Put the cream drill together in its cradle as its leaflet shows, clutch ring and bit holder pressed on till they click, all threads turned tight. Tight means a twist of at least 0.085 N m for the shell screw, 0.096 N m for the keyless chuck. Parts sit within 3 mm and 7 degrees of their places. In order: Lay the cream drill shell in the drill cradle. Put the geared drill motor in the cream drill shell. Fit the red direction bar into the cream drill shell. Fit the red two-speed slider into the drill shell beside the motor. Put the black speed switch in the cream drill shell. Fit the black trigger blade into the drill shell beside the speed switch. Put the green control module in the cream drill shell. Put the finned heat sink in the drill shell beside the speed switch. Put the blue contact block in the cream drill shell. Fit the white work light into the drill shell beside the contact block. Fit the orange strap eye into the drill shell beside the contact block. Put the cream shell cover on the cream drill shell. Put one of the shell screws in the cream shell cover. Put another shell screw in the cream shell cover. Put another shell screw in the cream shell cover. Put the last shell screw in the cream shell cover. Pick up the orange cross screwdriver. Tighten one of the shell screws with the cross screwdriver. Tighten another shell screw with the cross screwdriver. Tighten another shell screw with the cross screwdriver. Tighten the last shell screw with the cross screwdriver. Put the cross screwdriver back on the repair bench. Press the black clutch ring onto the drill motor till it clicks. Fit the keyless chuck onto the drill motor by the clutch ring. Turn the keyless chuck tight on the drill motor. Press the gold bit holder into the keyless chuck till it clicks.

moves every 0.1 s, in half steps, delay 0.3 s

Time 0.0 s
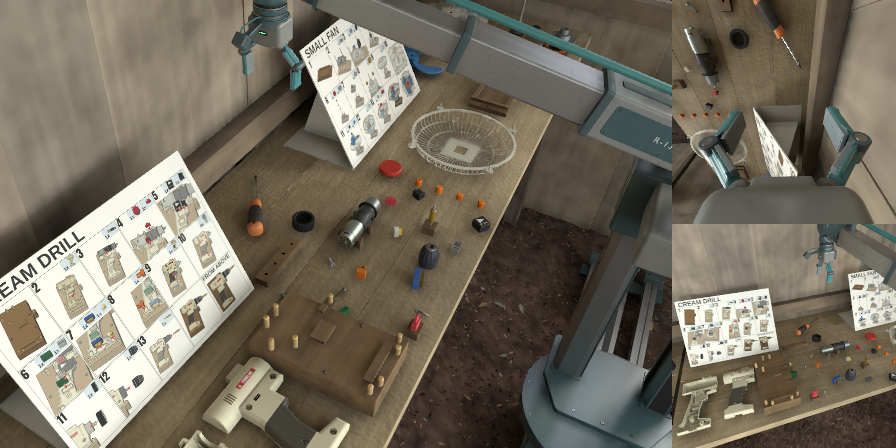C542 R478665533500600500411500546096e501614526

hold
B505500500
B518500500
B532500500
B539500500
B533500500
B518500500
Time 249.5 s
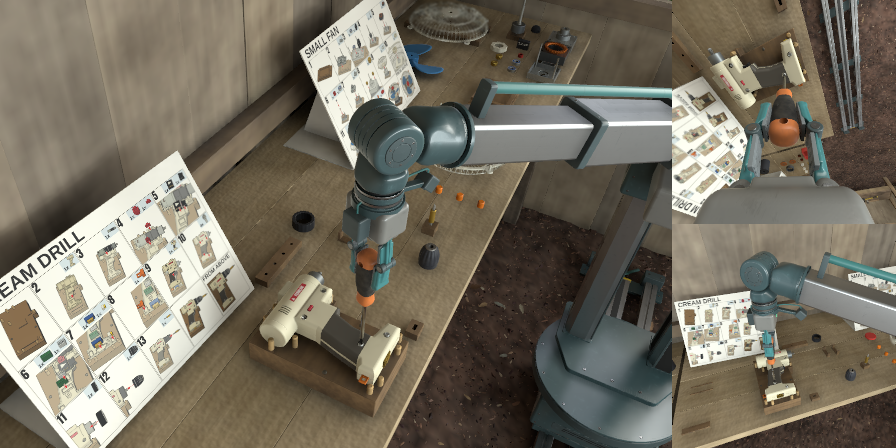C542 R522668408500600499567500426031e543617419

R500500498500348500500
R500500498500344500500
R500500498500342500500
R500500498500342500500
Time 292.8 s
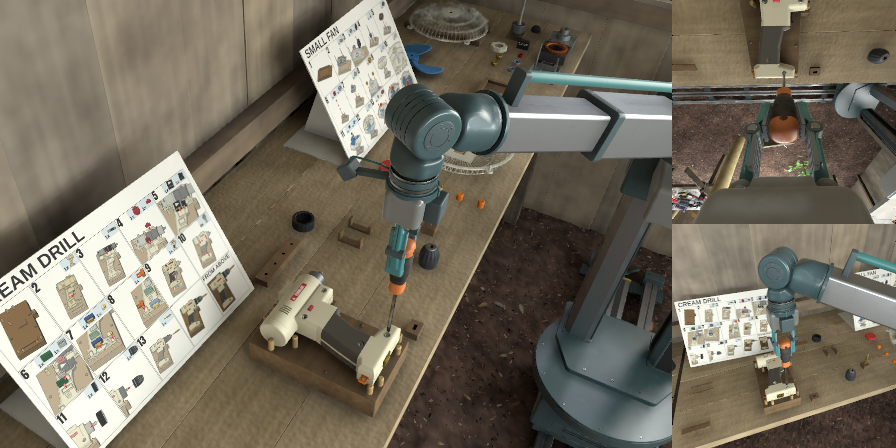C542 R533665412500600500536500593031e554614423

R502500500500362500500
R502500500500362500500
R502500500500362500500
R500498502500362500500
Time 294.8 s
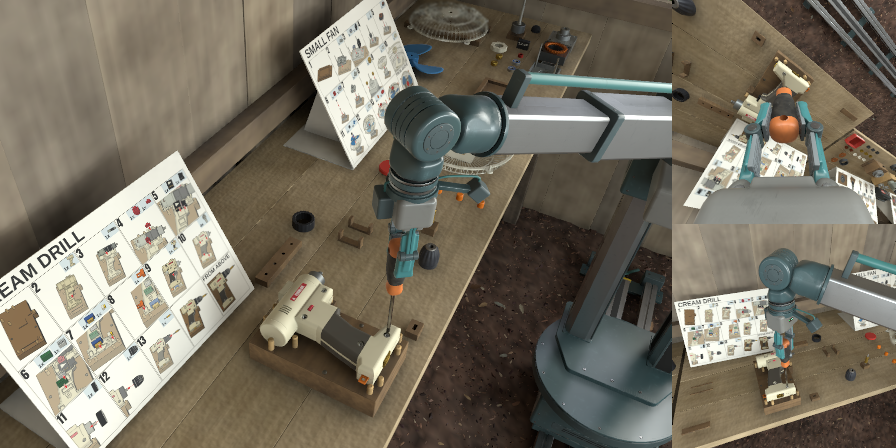C542 R533666412500600500522500402031e554615423

hold
hold
hold
R500500500500498500500
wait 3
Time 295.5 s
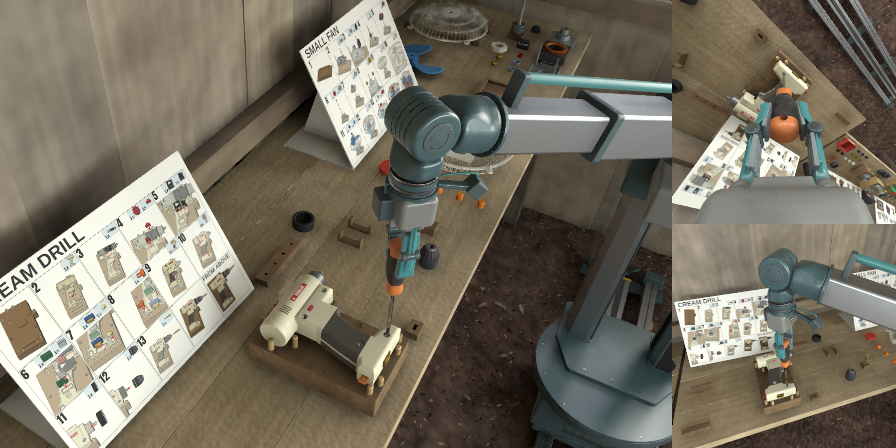C542 R533666412500600500526500403031e554615423

hold
R500502500
R500508500
R500514500
R500514500
R500510500500508500500
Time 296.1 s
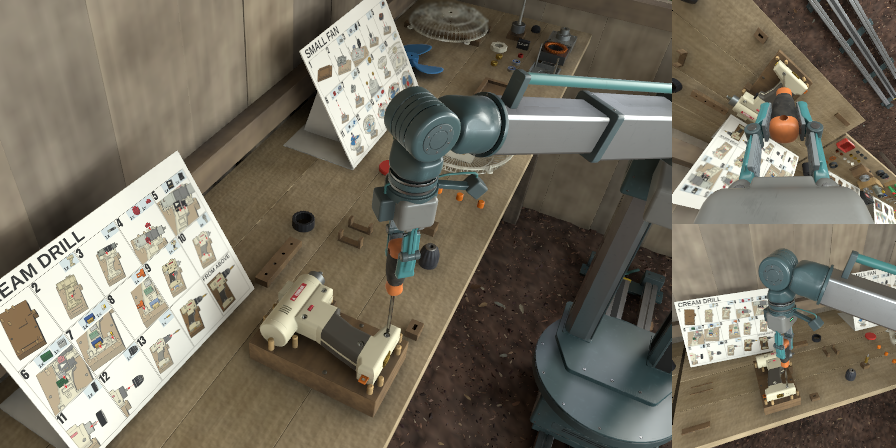C542 R533666412500600500527500404031e554615423

R500504500500548500500
R500502500500592500500
R500502500500628500500
R500502500500644500500
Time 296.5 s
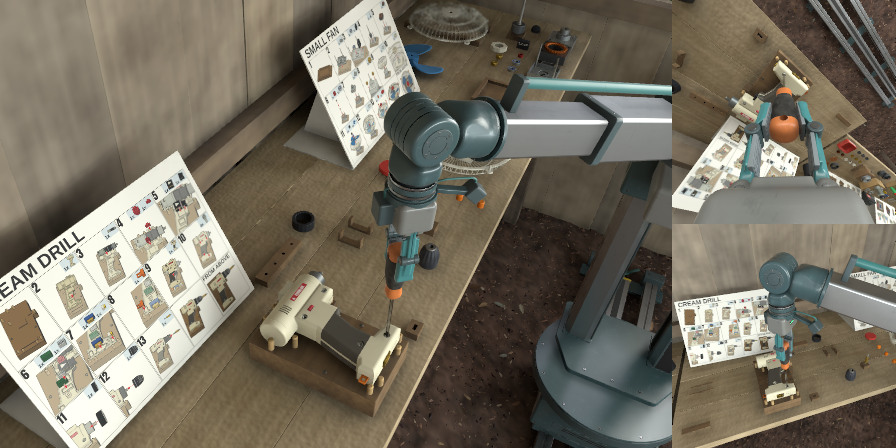C542 R533668412500600500525500403031e554617423

R500502500500650500500
R500502500500652500500
R500504500500652500500
R500502500500650500500
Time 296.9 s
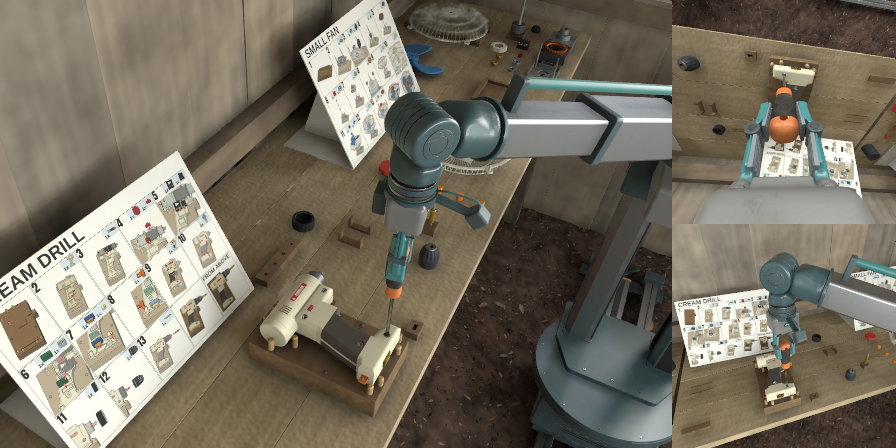C542 R533668412500600500459500409031e554617423

R500502500500650500500
R500502500500650498500
R500502500500652498500
R500502498500652498500
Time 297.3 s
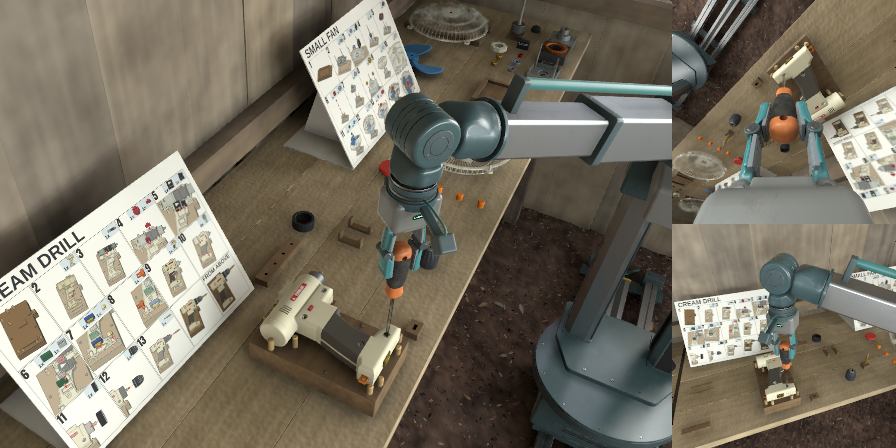C542 R533668412500600500405500469031e555617423

R500502498500652500500
R500502498500652500500
R500502500500652500500
R500502500500652500500
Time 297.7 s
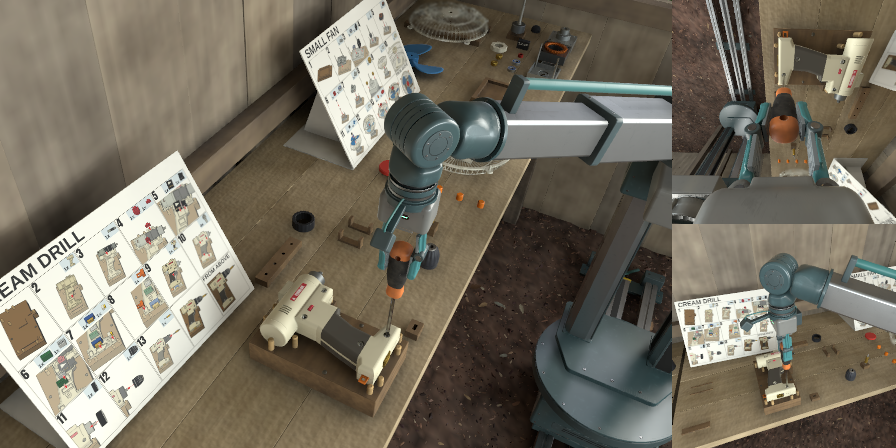C542 R533668412500600500413500550031e554617423

R498502500500652500500
R498502500500650500500
R498502500500650500500
R500502500500650500500
